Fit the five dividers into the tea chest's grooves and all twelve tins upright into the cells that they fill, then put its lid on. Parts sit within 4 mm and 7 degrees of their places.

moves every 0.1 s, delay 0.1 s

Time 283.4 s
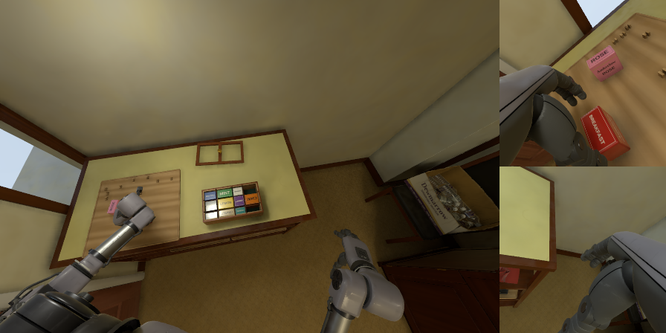C562 R584669254500600500535500594096t515488623i526605624m505606625r484606622l460602603e538651167 L366705294501600500599499514082t515502624i525405626m505405625r489460566l473462560e378626222

L500500500500500501500
hold
hold
L500505500
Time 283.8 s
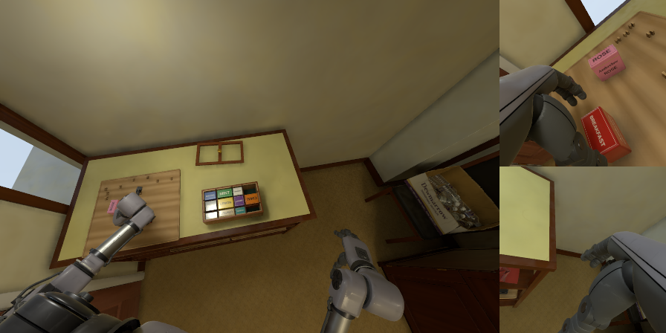C562 R584669254500600500535500594096t515488623i526605624m505606625r484606622l460602603e538651167 L366705295500600500599500514082t515502624i525405626m505405625r489460566l473462560e379627222

L501510500
L501514499
L500515500t500498500m500501500
L500514500t500495500i500504500m500505500
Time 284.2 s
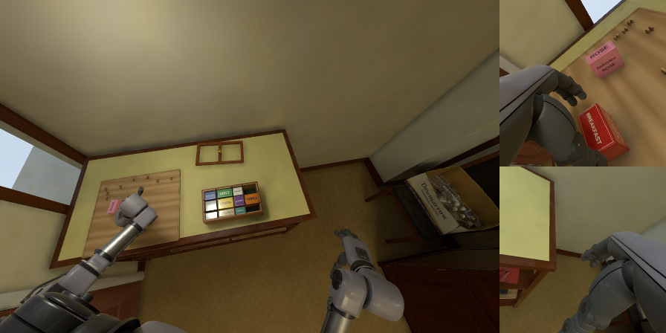C562 R584669254500600500535500594096t515488623i526605624m505606625r484606622l460602603e538651167 L366709295500600500599500514082t515502624i525405626m505405625r489460566l473462560e382630222

L500511500
L500507500500499500500t500495500m500505500
L500504500t500495500i500504500m500505500
L500502500t500495500m500505500
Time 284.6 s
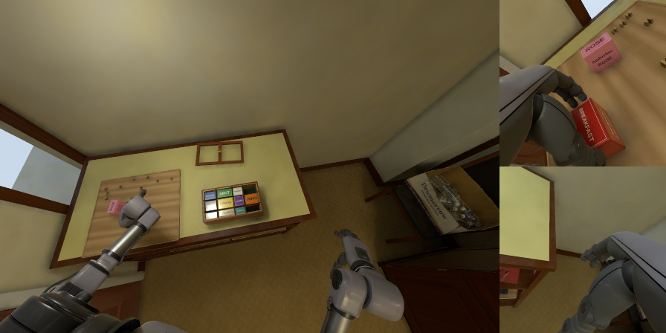C562 R583669254500600500535500594096t515488623i526605624m505606625r484606622l460602603e538651167 L366714295500600500599500515072t515496624i525408626m505410625r489460566l473462560e386634222

Lt500496500i500503500m500505500
Lt500501500i500504500m500499500
Lm500499500
Li500499500
Lt500492500i500501500m500504499r500500499l500500499
L500498500t500485500i500504500m500507499r500500497l500500497
